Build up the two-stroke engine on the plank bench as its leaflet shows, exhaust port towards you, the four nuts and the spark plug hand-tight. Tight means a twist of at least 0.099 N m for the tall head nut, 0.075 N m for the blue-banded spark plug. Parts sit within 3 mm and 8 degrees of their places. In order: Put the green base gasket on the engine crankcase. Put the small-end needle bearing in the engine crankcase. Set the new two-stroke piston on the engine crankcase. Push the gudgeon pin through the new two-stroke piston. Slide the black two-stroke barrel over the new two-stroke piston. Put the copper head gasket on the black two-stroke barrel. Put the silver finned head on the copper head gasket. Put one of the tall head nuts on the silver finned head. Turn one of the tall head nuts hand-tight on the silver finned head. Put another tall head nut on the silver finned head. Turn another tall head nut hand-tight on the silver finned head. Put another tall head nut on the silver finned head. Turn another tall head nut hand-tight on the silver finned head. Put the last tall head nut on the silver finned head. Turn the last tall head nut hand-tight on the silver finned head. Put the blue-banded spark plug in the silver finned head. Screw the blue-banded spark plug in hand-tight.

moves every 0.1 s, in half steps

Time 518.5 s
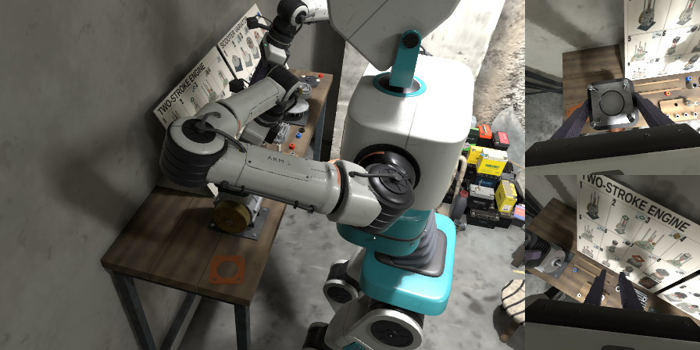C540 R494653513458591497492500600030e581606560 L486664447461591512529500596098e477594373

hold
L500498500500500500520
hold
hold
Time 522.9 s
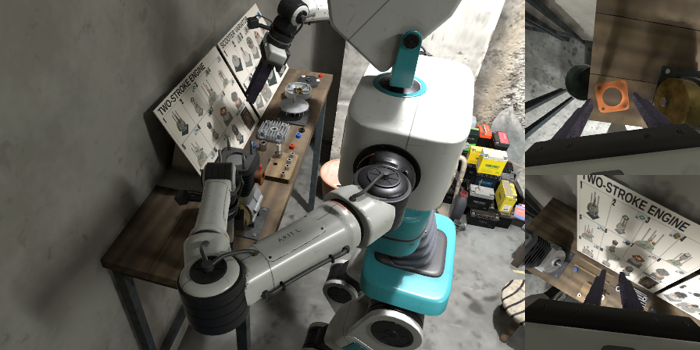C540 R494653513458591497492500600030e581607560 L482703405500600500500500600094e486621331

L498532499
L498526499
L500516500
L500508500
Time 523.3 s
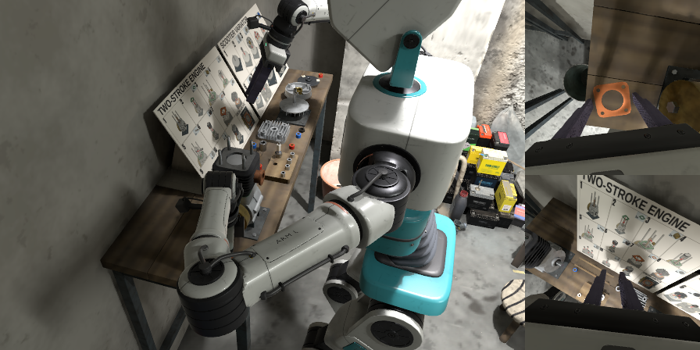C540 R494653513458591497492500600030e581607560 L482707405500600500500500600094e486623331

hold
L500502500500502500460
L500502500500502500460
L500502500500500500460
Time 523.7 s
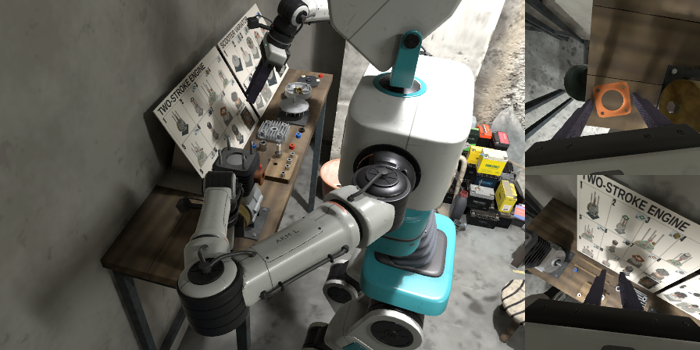C540 R494653513458591497492500600030e581607560 L482708405500600500501500600094e486623331

hold
hold
L500502500500500500490
L500502500500500500490
L500502500500500500490
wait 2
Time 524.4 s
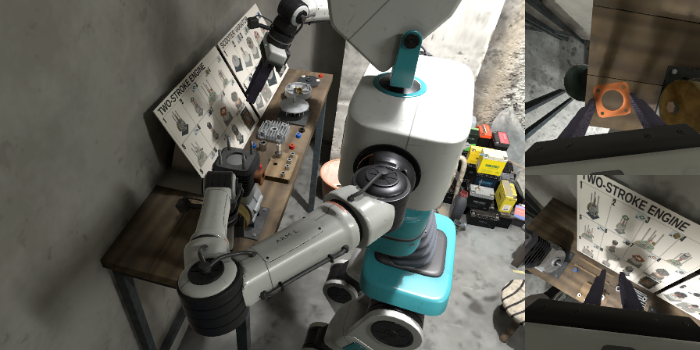C540 R494653513458591497492500600030e581607560 L482708405500600500501500600081e486623331

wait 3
L500492500
L500480500
L500458500502502501500
Re502500501 L499436502502504504500e507472488
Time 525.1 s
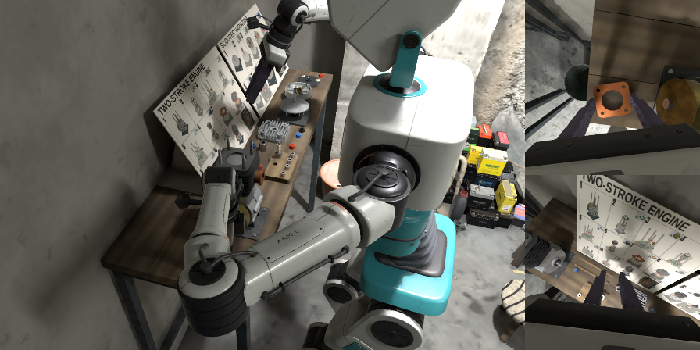C540 R494653513458591497492500600030e581607560 L482703405499600501501499600081e487622330

L500414504504506505500e509462489
L500398504504506505500
L500392507504508505500
L500390512501510506500
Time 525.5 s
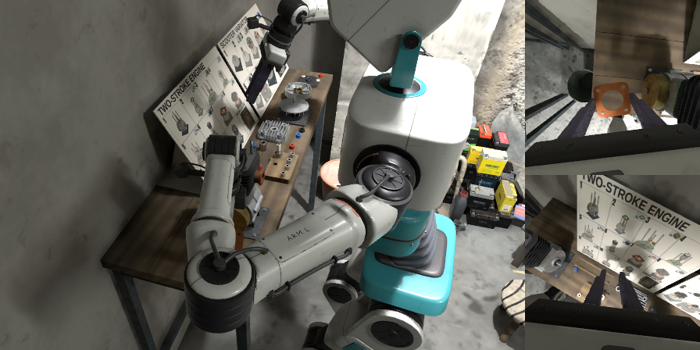C540 R494653513458591497492500600030e581607560 L481681406495600504506496600081e489614328

L501388517501512503500
L501390524499512502500
L503394533500510500500e485446540
L506400544500510500500e483440553
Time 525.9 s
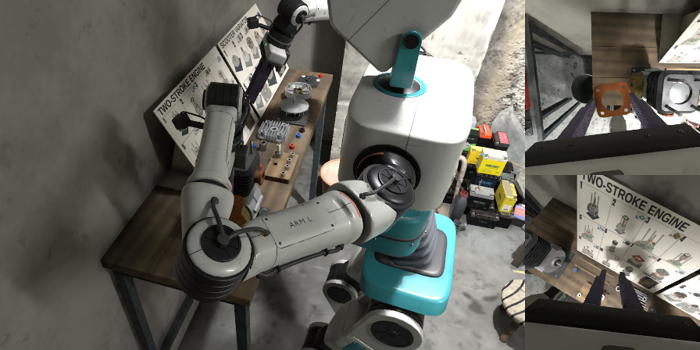C540 R494653513458591497492500600030e581606560 L482657411493600505515496599081e487604334

L508412559498510499500
L510426575498510499500
L512444590497510498500
L515464597496510495500
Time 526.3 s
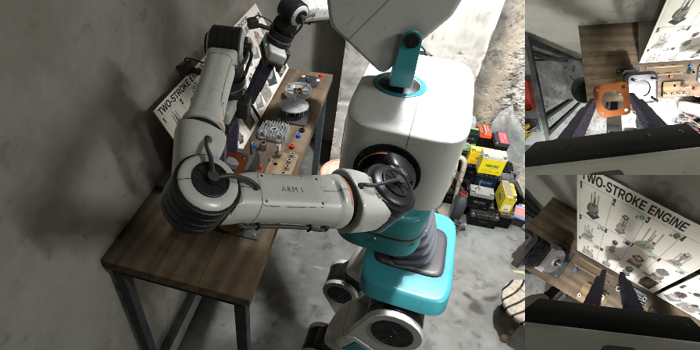C540 R494653513458591497492500600030e581606560 L484640427495600503523498597081e481592352

L514484594496510495500
L513500581498508496500
L509512557498506496500
L504518535499504497500
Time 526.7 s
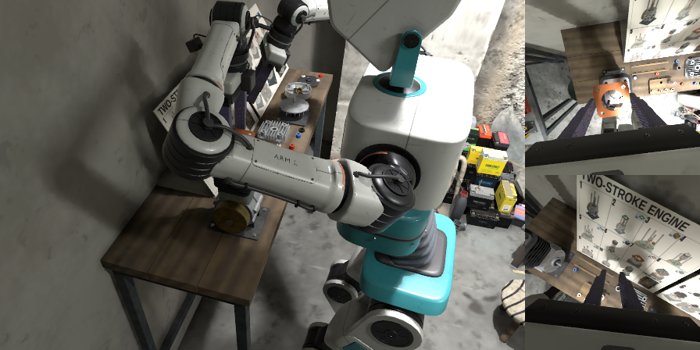C540 R494653513458591497492500600030e581606560 L487639444499600500529501596081e479589372

L501518517501502498500
L500512504
L500506500
hold
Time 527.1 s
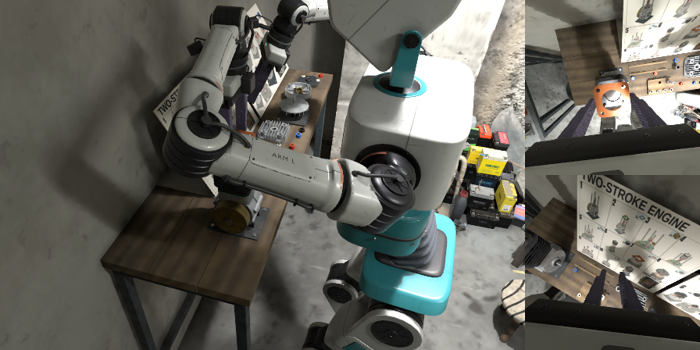C540 R494653513458591497492500600030e581606560 L487642446500600500530500596081e479590373

hold
hold
L498504499
L500510500
L501514498
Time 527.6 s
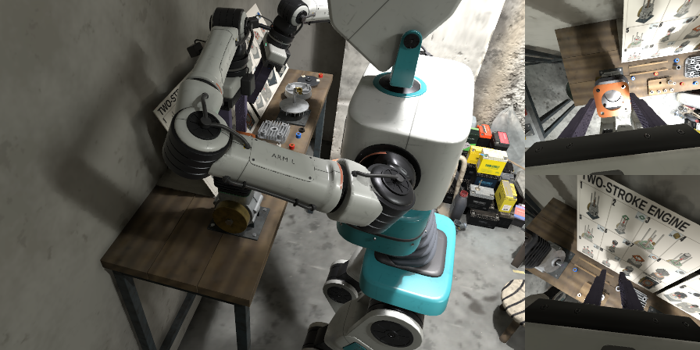C540 R494653513458591497492500600030e581606560 L487643446500600500530500596081e478591373

L501516498500498500500
L500512500
L500508500
L500504500
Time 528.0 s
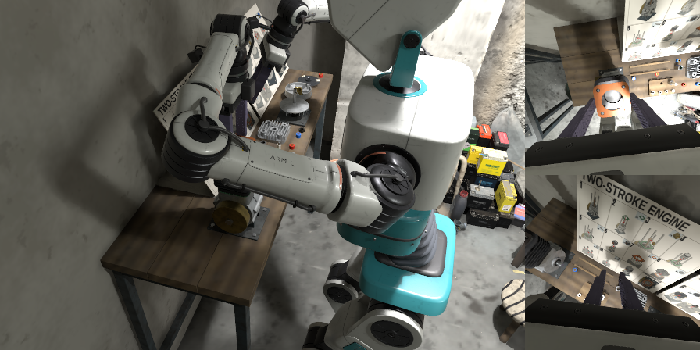C540 R494653513458591497492500600030e581606560 L487646446500600500529500596081e478592373

hold
hold
L500506500
L500516500
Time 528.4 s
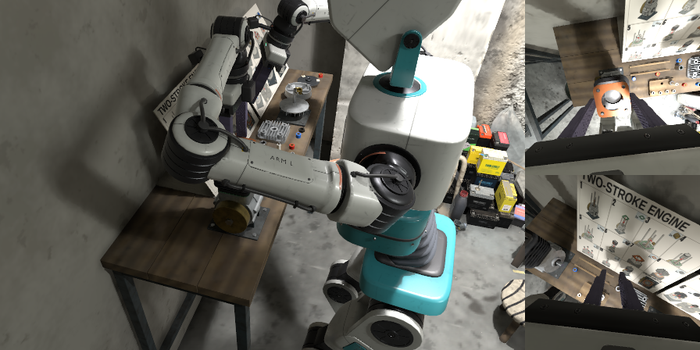C540 R494653513458591497492500600030e581606560 L487647446500600500529500596081e478592373

L500526500
L500534500
L500532500
L500524500
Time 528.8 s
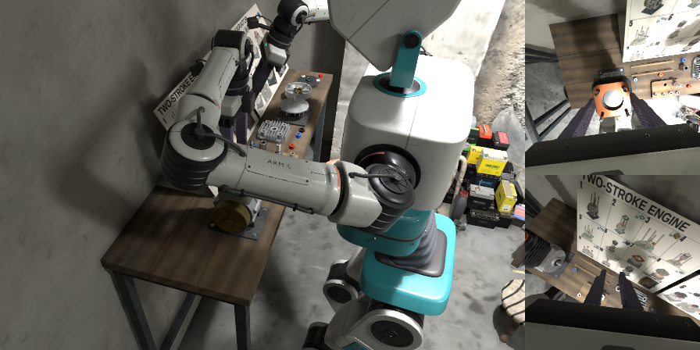C540 R494653513458591497492500600030e581606560 L487654446500600500529500596081e477595372

L500514500
L500508500
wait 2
L500500500
hold
L500500500500500500512
hold
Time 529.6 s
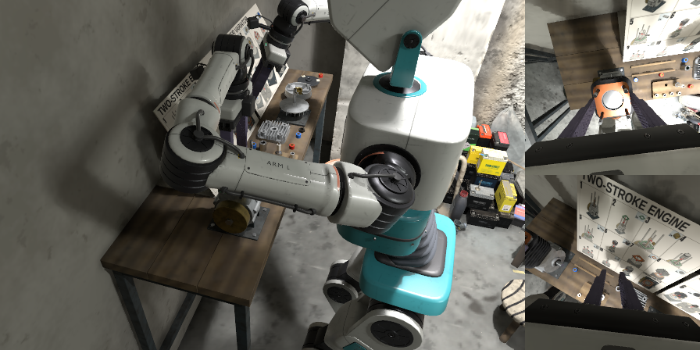C540 R494653513458591497492500600030e581606560 L487655446500600500529500596081e476596372

hold
hold
hold
hold
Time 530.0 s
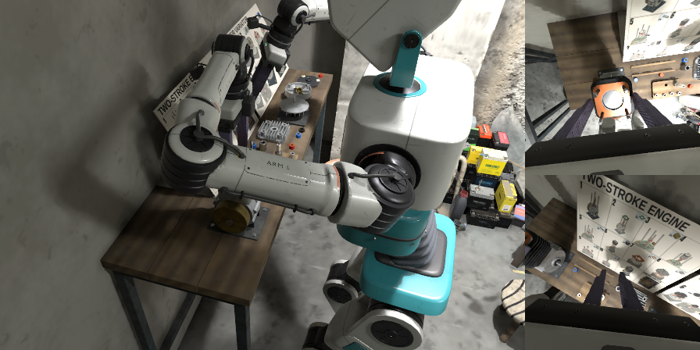C540 R494653513458591497492500600030e581606560 L487655446500600500529500596093e476596372

R504508509504502500540 L500490500
R509518520509506501540 L500476500e506482499
R519536538513514499540 L497458498502502501500
R528552553514520497540 L490444494502502504500
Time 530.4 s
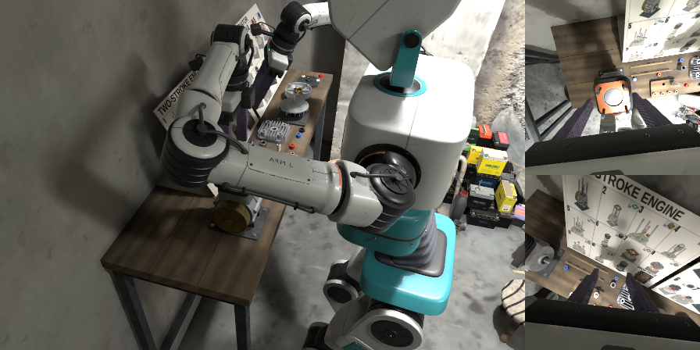C540 R497659519459591507500493600075e583608561 L487648446499600501530499596093e477593372

R534566566512524496540 L474442481506502513500
R539576574509524494537 L456450468511506524500
R542580576501524491500 L435470450516510531500
R543580571492524490500 L420488436517512534500
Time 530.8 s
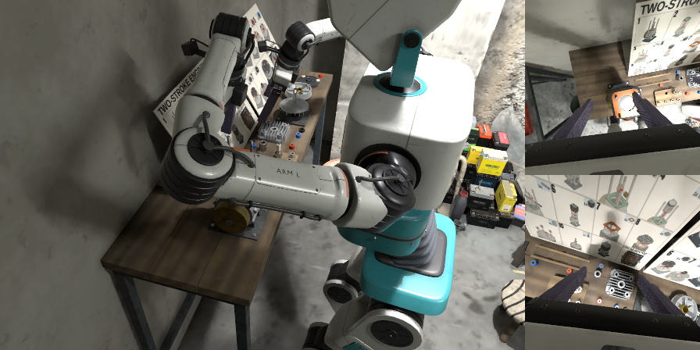C540 R506676536466593516517489598120e592614563 L475639437480597511535496594093e480591360

R539576562487520490500 L414500430513512532500
R534572552483516489500 L412508429511512528500
R524560536485512490500 L414516427507512523500
R515546521490508494500 L415522425504512519500
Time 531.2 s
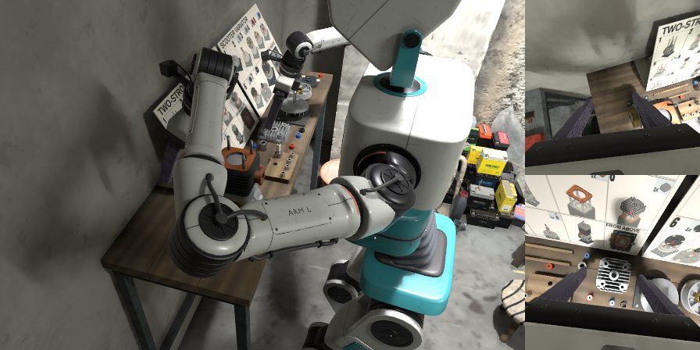C540 R512690545475596509528499596120e600619563 L456642421463591521545497589093e485600337

R506528509 L418530427501512513500e539540426
R502516504498500499500 L424536429499512506500
L435536438497510501500
L449536449497508498500
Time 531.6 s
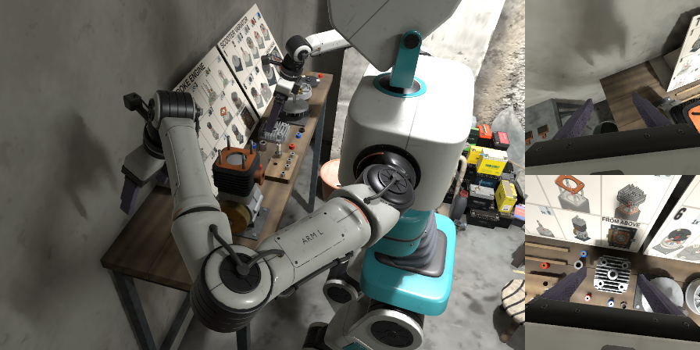C540 R513693546476597507528500596120e601620563 L440650407463590524552499585093e493608324

L466526464495506497500
L480516478495504497500
L494508491
L498504499
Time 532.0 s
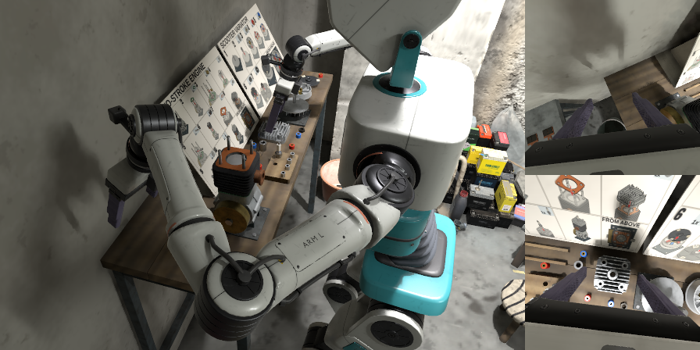C540 R513693546476597507528500596120e601620563 L436653403465591523555500584093e494610322

L500500500500500500500
L500500500
hold
R500502500
R500508500
R499516502500502500500
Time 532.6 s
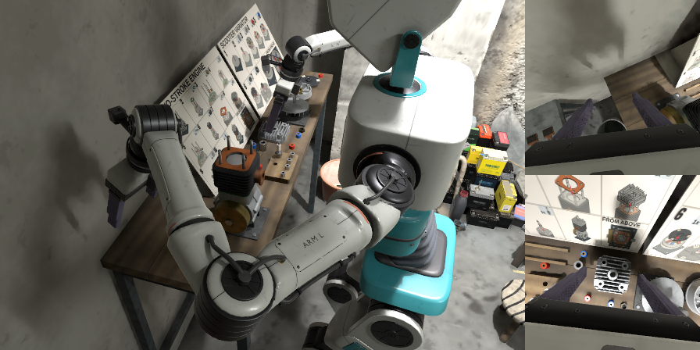C540 R513694546475597507528500596120e601621563 L436653403465591523555500584093e494610322

R499528502e494500501
R501540503499502502500e500502500
R501542503
R502538501
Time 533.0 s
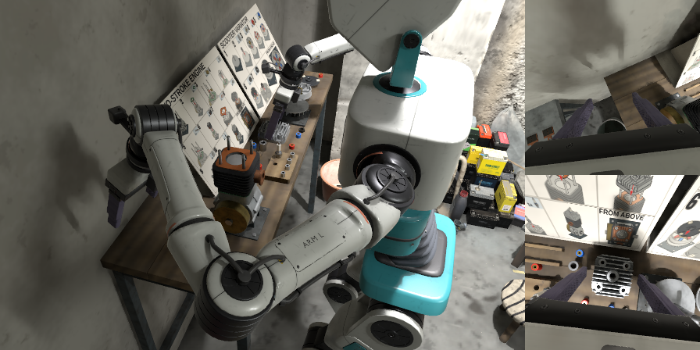C540 R513702547475597507530500596120e600622563 L436653403465591523555500584093e494610322

R500526500
R500516500
hold
R500502500
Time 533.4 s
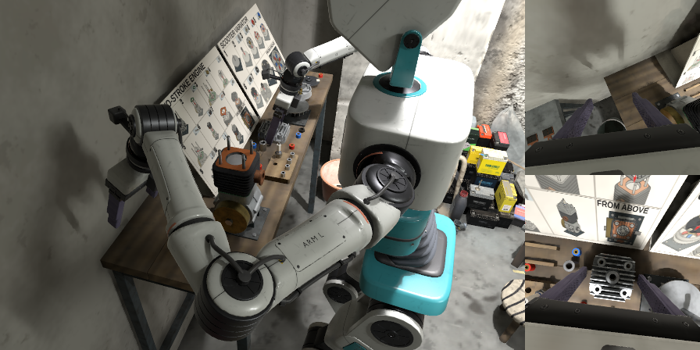C540 R513706547475597507530500595120e600623563 L436653403465591523555500584093e494610322

R500500500500500500460
R500500500500500500460
R500500500500500500460
R500500500500500500460
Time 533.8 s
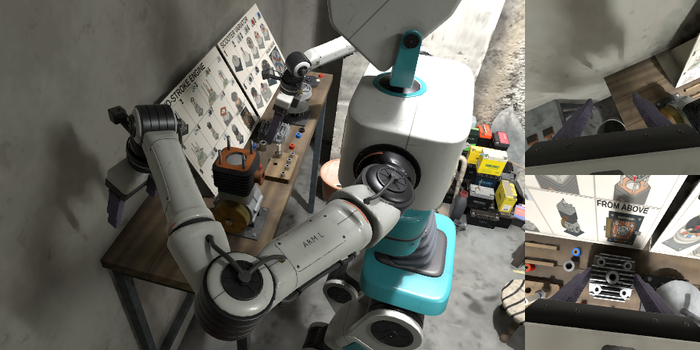C540 R513706547475597507530501596097e600623563 L436653403465591523555500584093e494610322

R500500500500500500490
R500500500501500498490
R500500500501500498490
hold
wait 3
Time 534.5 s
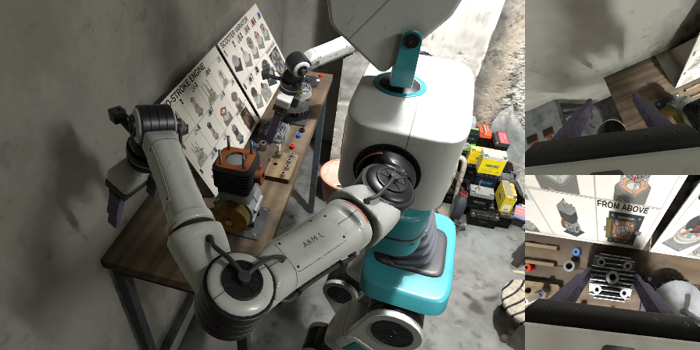C540 R513706547475597507530500596097e600623563 L436653403465591523555500584093e494610322

R501492498
R499478497502498501500
R491454487506494506500
R490434475508486510500
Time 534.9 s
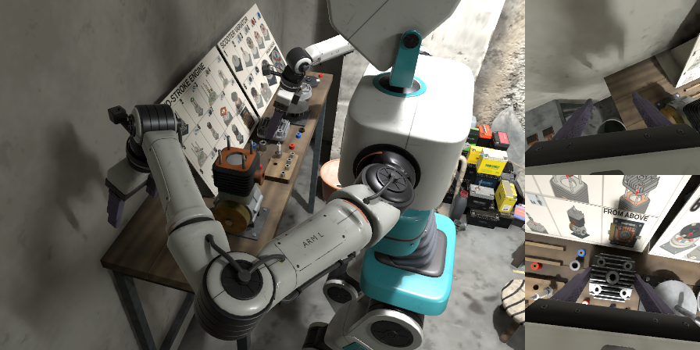C540 R512699545473596509526498596097e600622563 L436653403465591523555500584093e494610322

R483416456511476512500
R479410440513470513500
R476408426516464512500
R474410420515460510500e457470497
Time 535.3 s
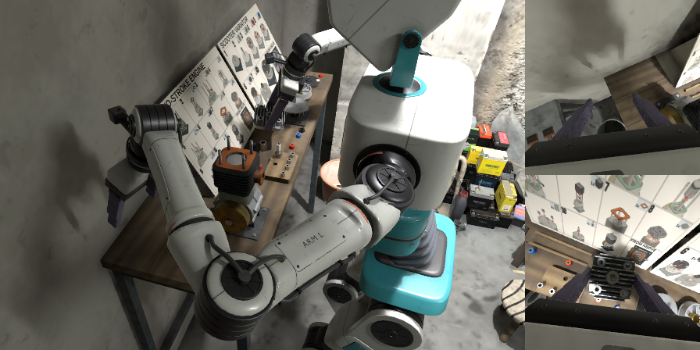C540 R508680531461592511502489599097e598618563 L436653403465591523555500584093e494610322

R475412416514460504500e446458497
R474416413513460501500
R475420411513458499500
R475422409510458495500
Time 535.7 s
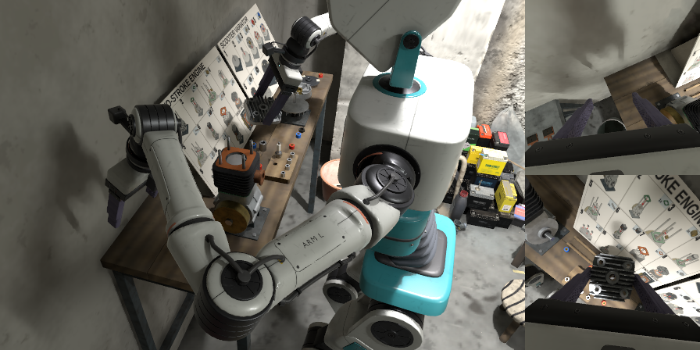C540 R502662512459591508471479593097e584609561 L436653403465591523555500584093e494611323

R476424407509460494500
R475426404508460495500
R474430401508458495500e424448455
R475434400506458494500e425448446
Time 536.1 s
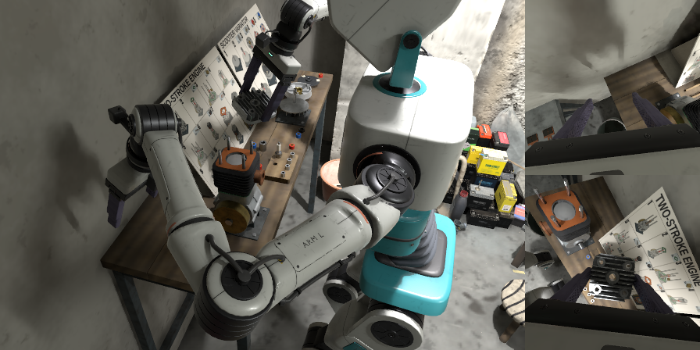C540 R496646490463593501442476578097e565598553 L436653403465591523555500584093e494610323

R476438395503458492500e427456440
R475446393501458491500e428466434
R475456390497456489500e427478428
R476466388493456484500e429488425
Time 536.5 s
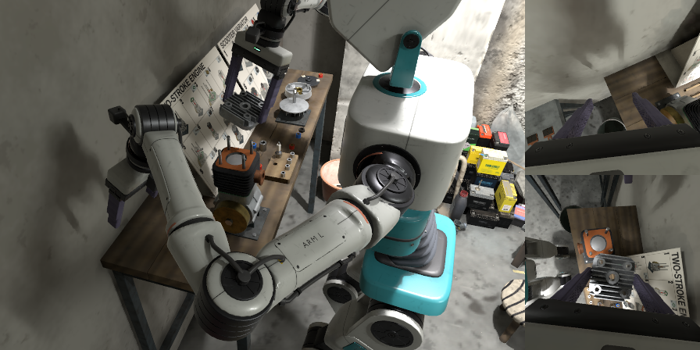C540 R491635466473596489418483554097e548590538 L436653403465591523555500584093e494610323

R480484393490458482500e434502428
R482504404487462483500e441518435
R486518428488470485500e458524455
R493526455492480490500
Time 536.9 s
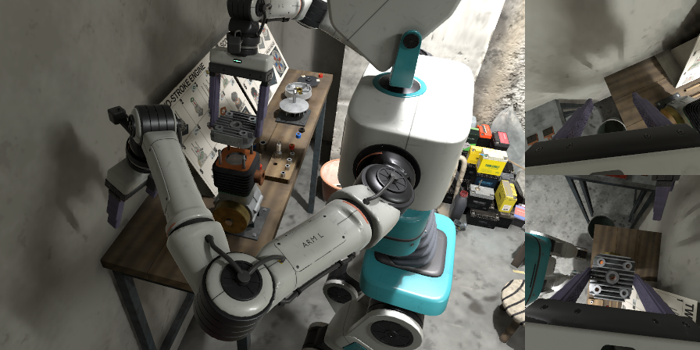C540 R487637447491597477405499532097e535592523 L436653403465591523555500584093e494610323

R497522479495492497500
R499514494
hold
R501500503500500500500
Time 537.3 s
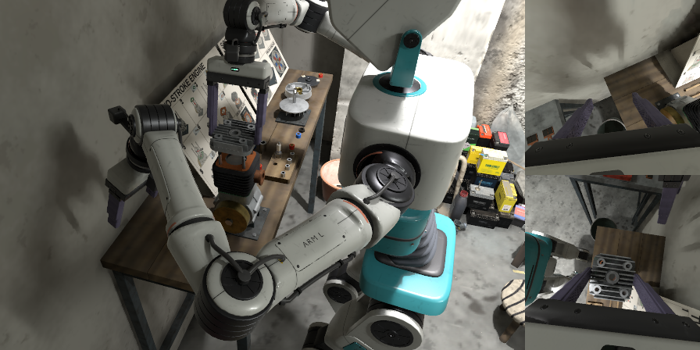C540 R487640446492597475404500530097e534595522 L436653403465591523555500584093e494610322

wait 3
R500500500
R500502500
R500506500
R500510500498498499500
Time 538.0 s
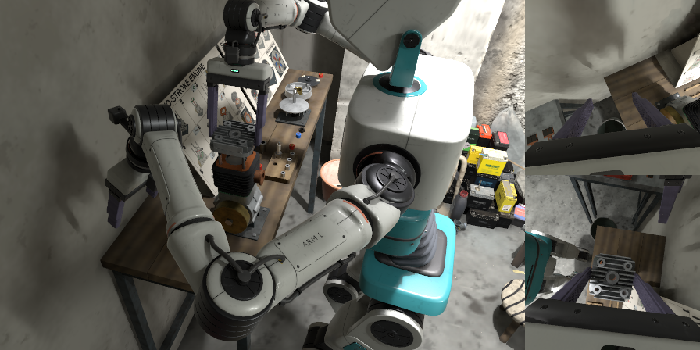C540 R487641446492597475404500530097e533596522 L436653403465591523555500584093e494610322

R500510500
R500510500
R503508499
R503504499
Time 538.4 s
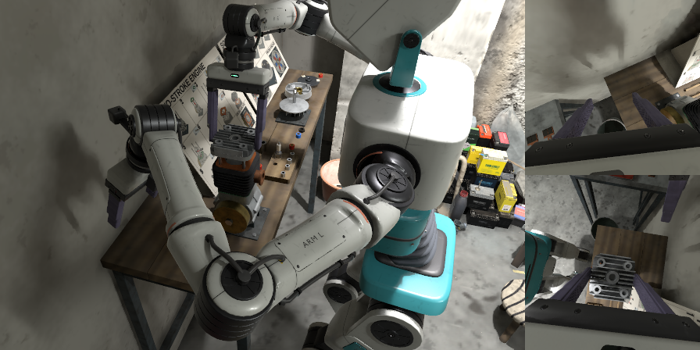C540 R487644446493596475404500529097e533597523 L436653403465591523555500584093e494610322

R500500500
hold
hold
hold
R502504501
